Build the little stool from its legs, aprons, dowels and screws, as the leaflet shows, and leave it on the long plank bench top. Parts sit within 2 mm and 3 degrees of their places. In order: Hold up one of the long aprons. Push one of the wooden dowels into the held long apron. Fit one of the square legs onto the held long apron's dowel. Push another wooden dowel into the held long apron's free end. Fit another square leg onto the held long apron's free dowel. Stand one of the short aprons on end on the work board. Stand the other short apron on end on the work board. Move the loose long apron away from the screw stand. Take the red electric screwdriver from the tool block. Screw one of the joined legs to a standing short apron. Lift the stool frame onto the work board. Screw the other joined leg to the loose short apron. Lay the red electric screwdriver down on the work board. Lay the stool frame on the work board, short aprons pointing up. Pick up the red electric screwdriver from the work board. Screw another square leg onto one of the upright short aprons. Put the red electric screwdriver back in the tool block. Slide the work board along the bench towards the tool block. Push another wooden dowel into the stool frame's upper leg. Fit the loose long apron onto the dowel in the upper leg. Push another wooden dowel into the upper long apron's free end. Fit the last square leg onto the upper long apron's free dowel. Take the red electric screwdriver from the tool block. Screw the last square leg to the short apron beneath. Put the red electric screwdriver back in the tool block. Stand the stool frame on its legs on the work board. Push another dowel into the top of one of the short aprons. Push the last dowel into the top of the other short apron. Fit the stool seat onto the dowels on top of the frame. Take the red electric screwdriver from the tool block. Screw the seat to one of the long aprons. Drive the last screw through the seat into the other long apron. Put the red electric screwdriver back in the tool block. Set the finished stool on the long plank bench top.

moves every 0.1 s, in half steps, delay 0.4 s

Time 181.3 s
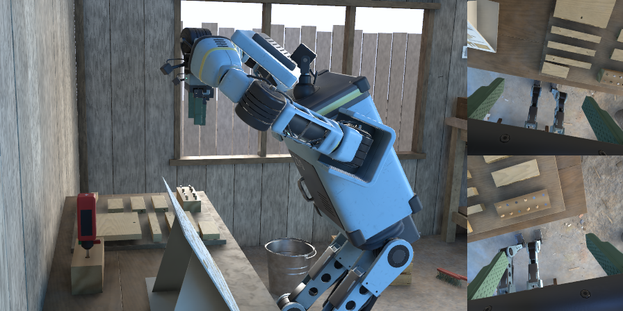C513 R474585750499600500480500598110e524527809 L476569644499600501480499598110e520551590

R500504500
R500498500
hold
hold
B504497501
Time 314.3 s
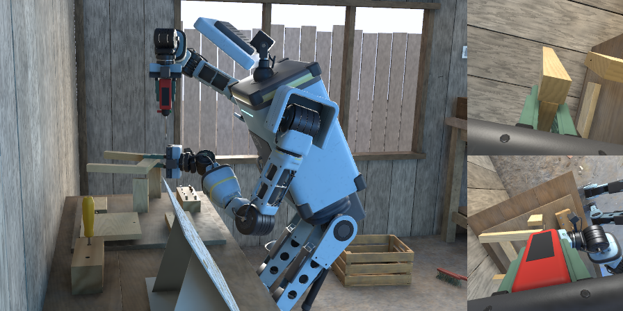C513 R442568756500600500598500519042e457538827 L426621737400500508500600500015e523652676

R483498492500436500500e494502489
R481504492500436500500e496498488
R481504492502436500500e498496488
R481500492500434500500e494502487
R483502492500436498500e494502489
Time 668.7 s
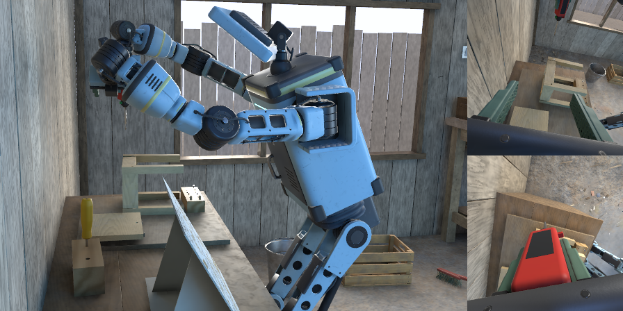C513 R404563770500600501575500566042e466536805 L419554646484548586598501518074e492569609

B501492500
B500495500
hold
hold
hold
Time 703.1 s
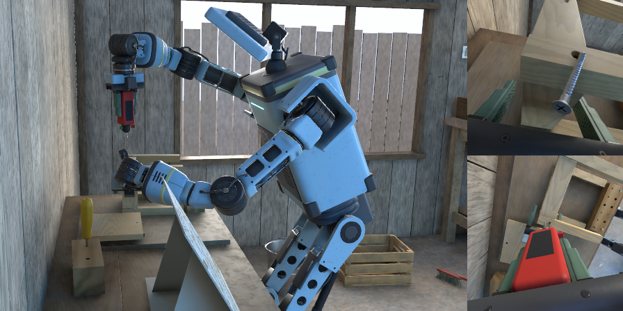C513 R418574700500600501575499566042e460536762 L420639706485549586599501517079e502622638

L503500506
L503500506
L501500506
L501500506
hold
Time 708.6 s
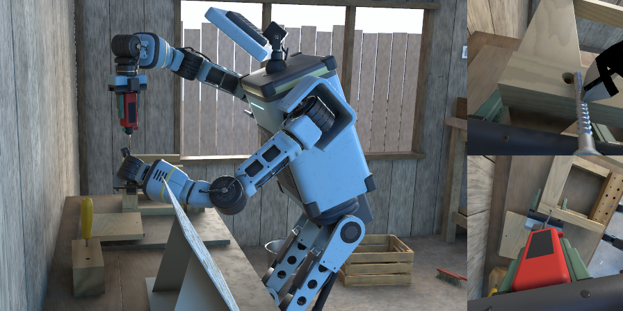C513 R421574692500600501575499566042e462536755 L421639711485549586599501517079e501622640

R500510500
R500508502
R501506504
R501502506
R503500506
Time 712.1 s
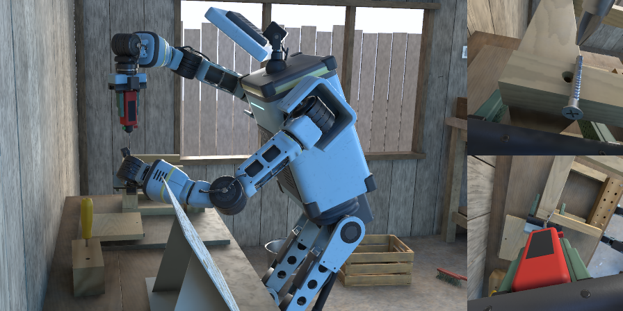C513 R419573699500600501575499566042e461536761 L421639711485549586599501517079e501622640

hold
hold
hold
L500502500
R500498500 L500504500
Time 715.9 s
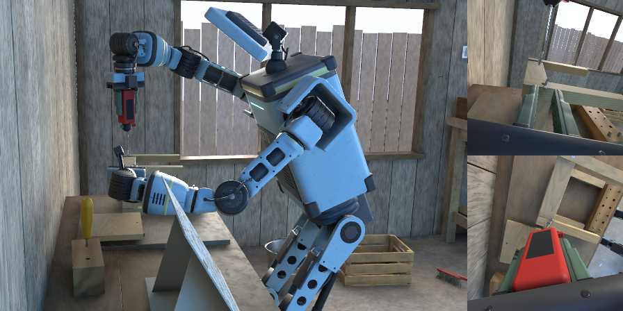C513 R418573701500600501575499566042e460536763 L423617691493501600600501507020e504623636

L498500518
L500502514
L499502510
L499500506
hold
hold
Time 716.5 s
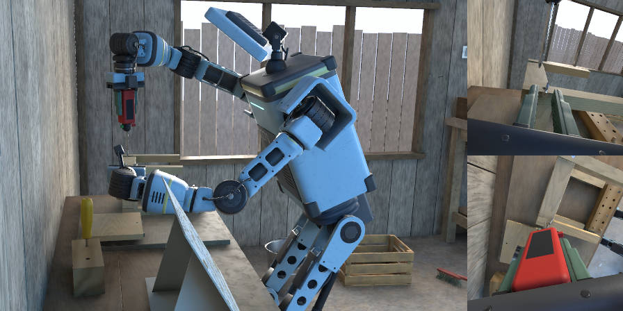C513 R418573701500600501575499566042e460536763 L423617695493501600600501507020e503623639

L500500500500500500480
hold
hold
hold
hold
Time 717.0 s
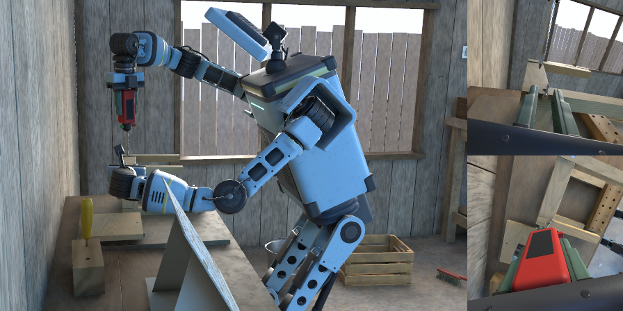C513 R418573701500600501575499566042e460536763 L423617697493501600600501507020e503623639

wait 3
R499488520
R498480543
R496480563
R500488575 L500498502
R501492585e497488587 L502490498
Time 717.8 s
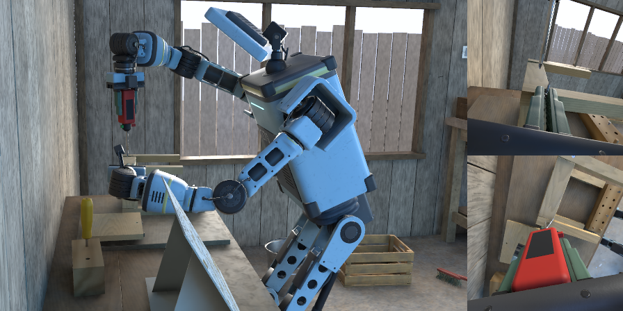C513 R418573702500600501575499566042e460536763 L423617697493501600600501507005e503623639

R502494591e502490591 L501478496
R502494593e506496590 L501474494496500501500
R500498593e507504584 L503478496492500499500
R500494593e513502581 L501478496482500500500e494484473
R502496591e516504579 L502482498472498502500e492474467
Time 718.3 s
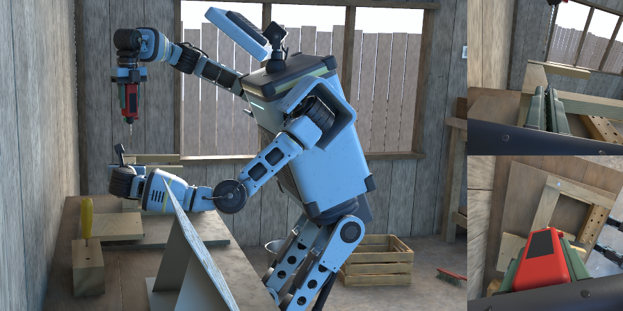C513 R418570721500600501575500566042e459533781 L423616697493501600600501507005e503623639

R503494582e517506570 L502482500464498503500
R501496570e516508556 L502484502460498503500
R502498542e510504533 L500486500458498504500
R500498514e506498511 L500484498460498501500
L500486498460498501500
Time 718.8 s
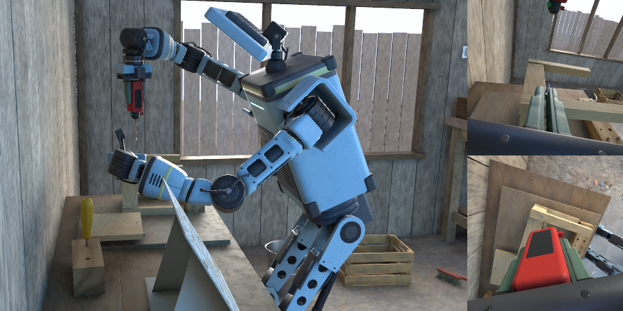C513 R418569745500600501575500566042e461533804 L423610696493517598600503507005e501619634

L500488498458498504500
L500488500458498504500
L500488502460498501500
L501492504460498501500
L501494504460498503500
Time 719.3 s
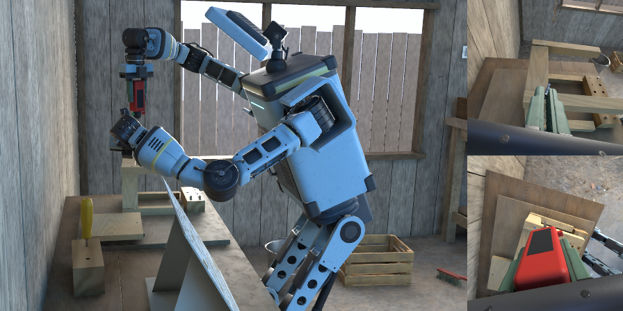C513 R418569753500600501575499566042e463534812 L423606696490552585599508507005e496608628

L501494504460498503500
L499496506460498503500
L499498508458498504500
L499498510458498502500
L499498510460498501500
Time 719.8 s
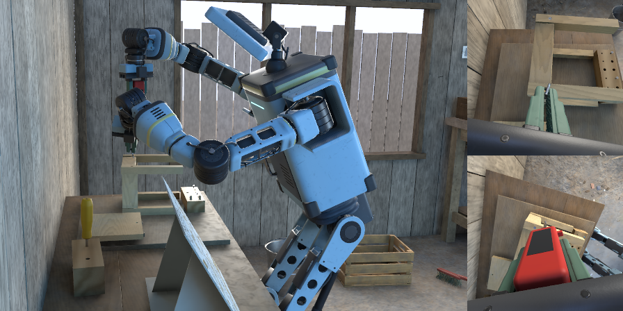C513 R418569753500600501575499566042e463534811 L423604696488579560599512505005e490595628

L499498510460498503500
L499500510460496503500e481452539
L499498510462498503500e483444537
L501502506470498502500e490458528
L501508504482500502500
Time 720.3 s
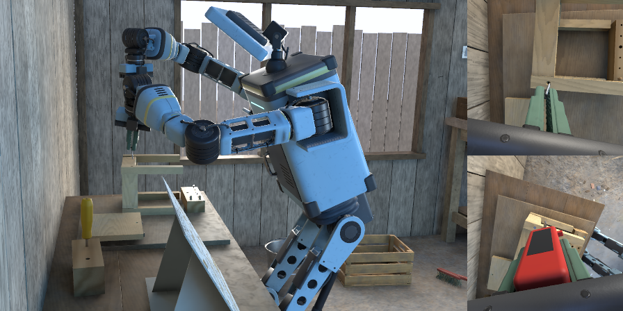C513 R418569753500600501575499566042e463534811 L423603699485595526599515501005e483583636

L500508500492500501500
hold
hold
hold
hold
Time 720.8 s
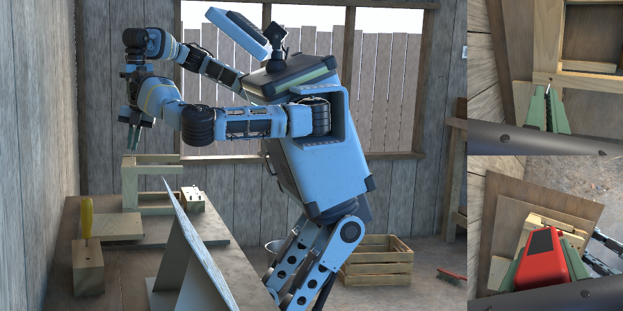C513 R418569753500600501575499566042e463534811 L423604701483598500598517498006e480573644

L500506500
L500510500502498498500
L500512500504498497500
L500512502
L500508500
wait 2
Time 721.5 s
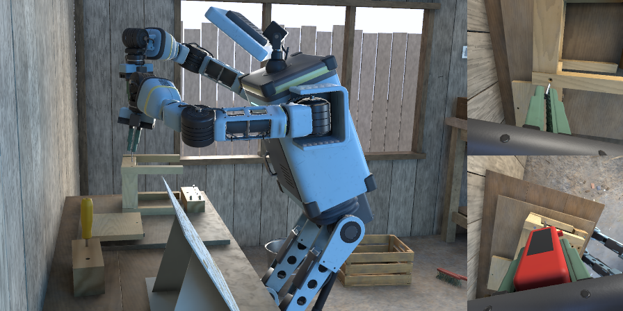C513 R418569753500600501575499566042e463534811 L422605701483599500599517498005e480573645

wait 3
L498500500
hold
L500502500
hold
L500504500
L500504500
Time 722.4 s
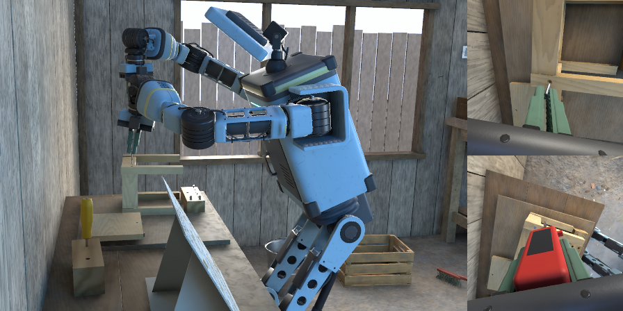C513 R418569753500600501575499566042e463534811 L422607701484599501599516499006e480575644

L500504500
L500504500
L502504500
L502504500
hold
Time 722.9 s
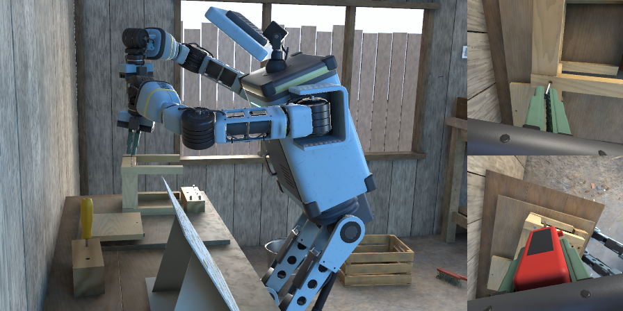C513 R418569753500600501575499566042e463534811 L422608701484599501599516499006e480575644

L500504500
L500506500
L500508500
L500506500
L500506500
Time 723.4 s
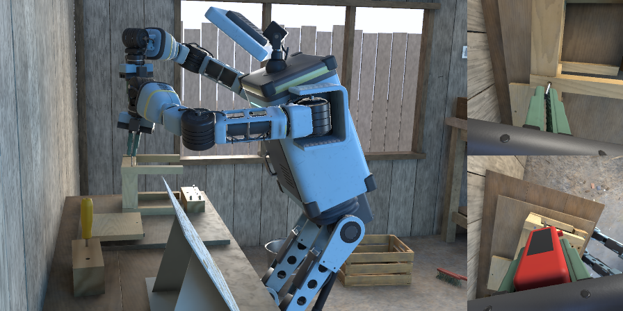C513 R418569753500600501575499566042e463534811 L422609701484599501599516499005e480576644

L500508500
L500508500
L500506500
L500506500
L500506500
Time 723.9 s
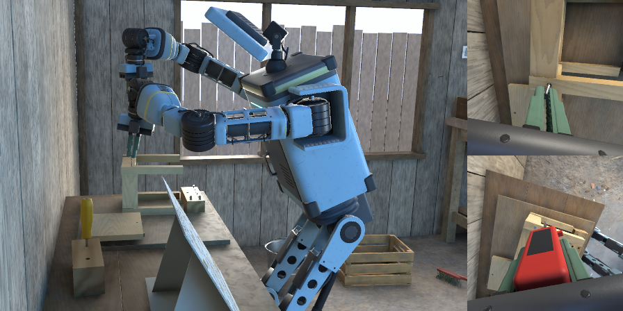C513 R418569753500600501575499566042e463534811 L422610701484599501599516499006e480577644

L500506500
L500506500
L500506500
L500504500
hold
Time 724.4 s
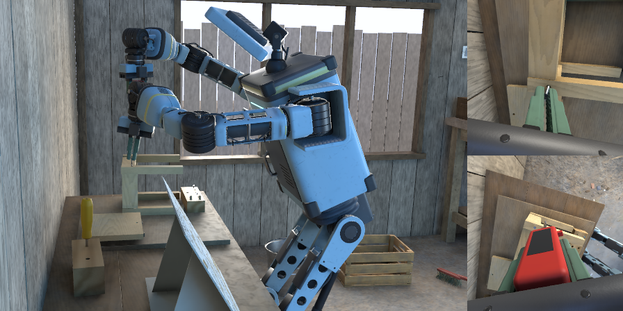C513 R418569753500600501575499566042e463534811 L422612701484599501599516499005e480578644

L500502500
hold
L502502500
hold
hold
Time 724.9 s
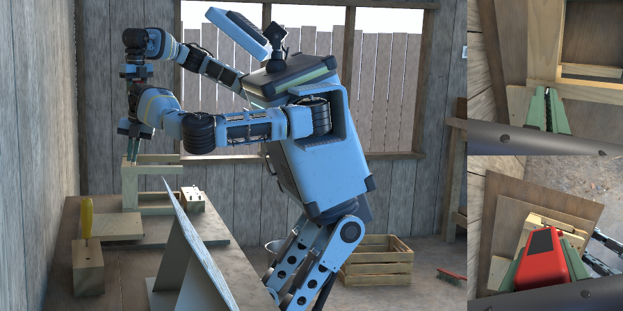C513 R418569753500600501575499566042e463534811 L422613701484599501599516499005e480578644

L500500500500500498514
hold
hold
hold
L500496500
L500482500
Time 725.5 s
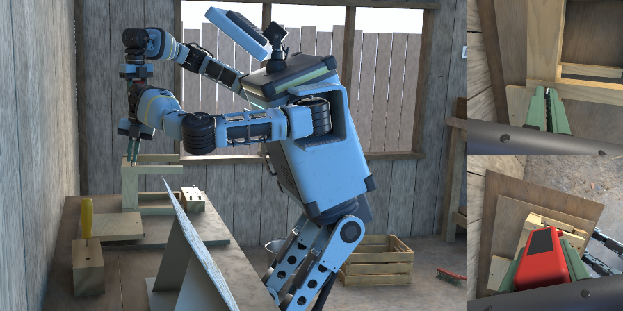C513 R418569753500600501575499566042e463534811 L422614701484599501599516499005e480579644

L502468498502500502540
L503468490510500501540
L503478477522498499540
L501490464534498498500
L502500457542498496500
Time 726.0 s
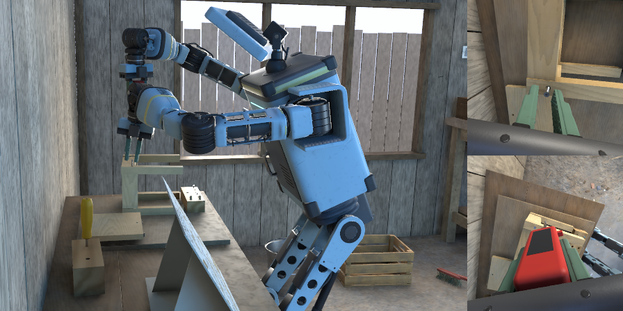C513 R418569753500600501575499566042e463534811 L422612701485599501599515499020e480578644

L504508457544498498500
L503514463544496498500
L501522474544498498500
L500532484546498498500e539558461
L499542496546498496500
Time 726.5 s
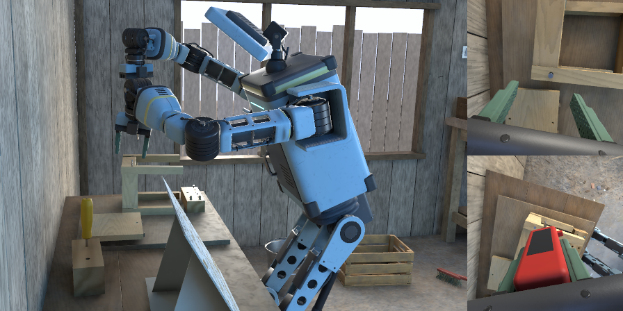C513 R418569753500600501575499566042e463534811 L423607694485596523599514504074e484582633

R501498494 L499550504546496496500
R504496467 L498558512544496498500
R504496439 L498562516544498498500
R506494421 L498556514540498499500
R507496414 L497546510534498499500
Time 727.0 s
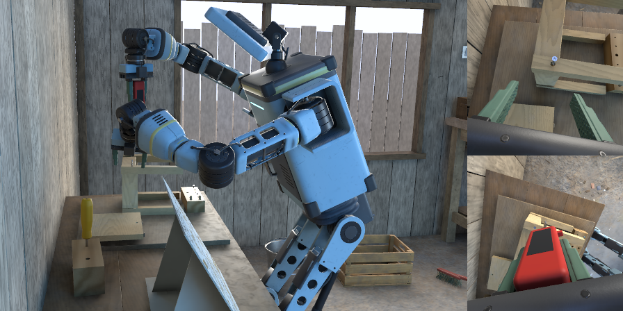C513 R418569753500600501575499566042e463534811 L423616688486576563599508512074e496601620

R507496416 L499526508520498499500
R505494419e497488430
R505494419498500502500
R507494416
R507496416
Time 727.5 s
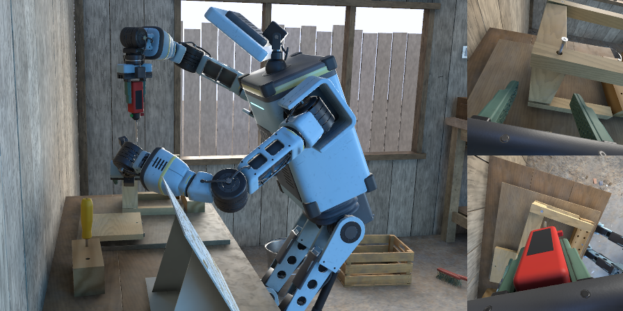C513 R419569737500600501575499566042e460533799 L422629691485551585599502516074e503615623

R505496417
R506496423 L500500500
R505500433
R504508457
R502516482
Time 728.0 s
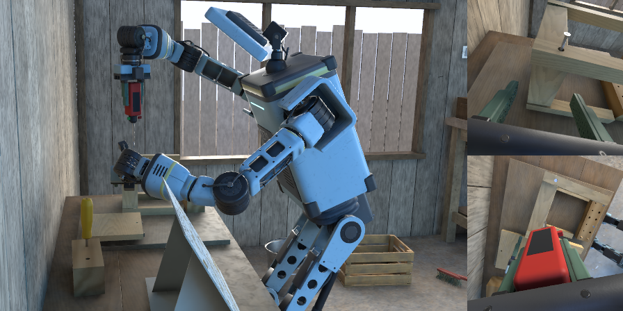C513 R421568712500600501575500566042e460531774 L422630692485549586599501517074e504616624

R500512498
hold
R500498500
hold
hold
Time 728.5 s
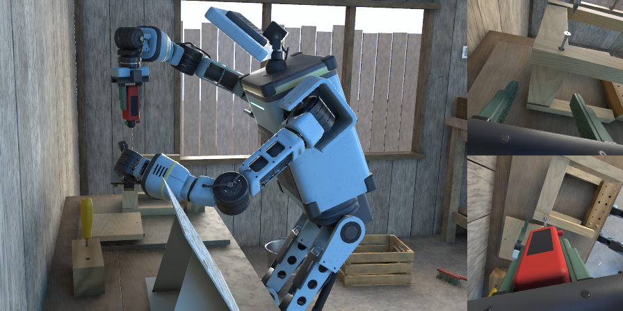C513 R422569700499600501575500566042e461533764 L422630692485549586599501517074e504616624

hold
L501484504497504510500
L499470510496510519500
L498470514496510519500
L498482518498508514500
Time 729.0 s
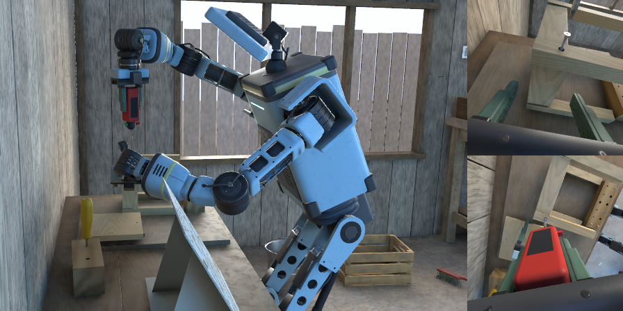C513 R422570700499600501575500566042e461533764 L422630692485549586599501517074e504616624

L497494521
L496504519
L498506512
hold
hold
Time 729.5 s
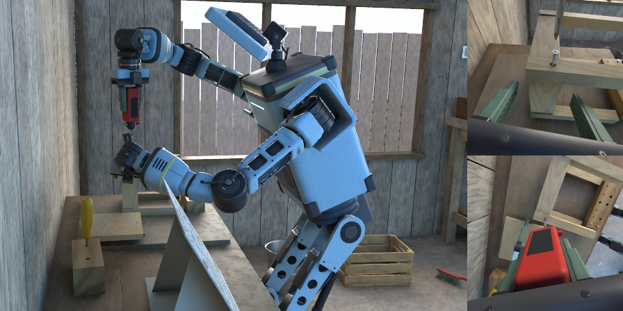C513 R422570700499600501575500566042e461533764 L422625695484549586598514510074e502615625

hold
L500502502
L499504506
L499506508
L499504508
L499504508
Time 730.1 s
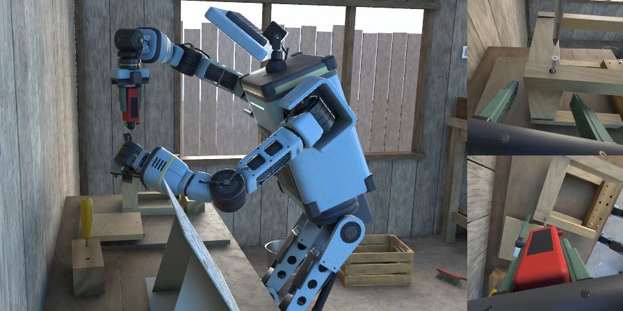C513 R422570700499600500575500566042e461533764 L421626697484549586598514510074e502615626

L497506510
L497506510
L499506510
L499506510
L499506510
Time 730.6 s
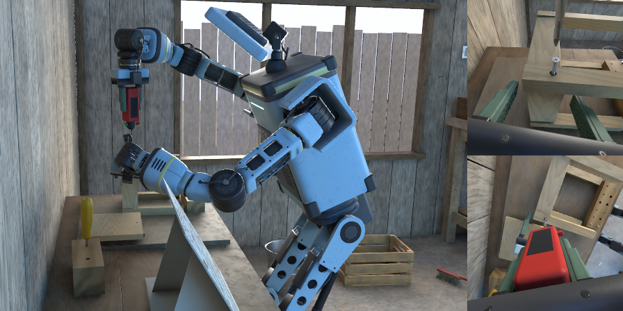C513 R422570700499600500575500566042e461533764 L421627699484549586598514510074e501615628

L497504508
L497504508
L497504508
L499506510
L499504508
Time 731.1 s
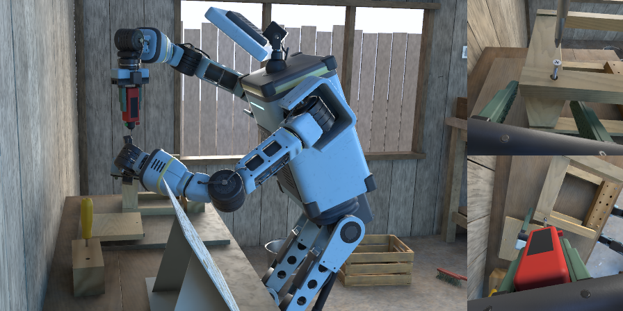C513 R422570700499600500575500566042e461533764 L420629702484549586598514510074e501616630

hold
L500500500
hold
hold
hold
